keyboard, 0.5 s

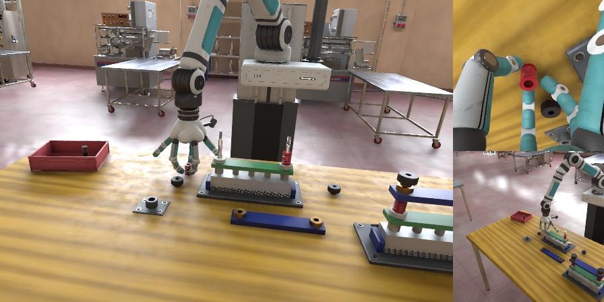R -97 387 844, 0 100 0, -13 0 -99, 34, tips 0 -25 147, 109 -36 133, 15 20 147, -15 20 147, -113 -37 129. Camera 411, 2 37 93, 100 -4 0

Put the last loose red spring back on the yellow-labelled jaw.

> d1 f1 x13 thumb 0 7 0 index 2 0 -2 middle -4 -5 0 ring 5 -7 0
